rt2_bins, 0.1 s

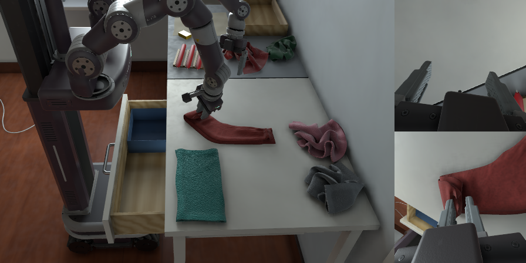R 410 -121 186, -16 33 -93, 50 -79 -37, 20. L 521 89 236, -15 -27 -95, -83 56 -3, 94. Base. Camera 320 -1126 1015, 5 74 -67, 100 -5 2

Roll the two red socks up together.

0 128 129 131 119 122 128 188 128 128 128 128 128 128 1 128 128 128
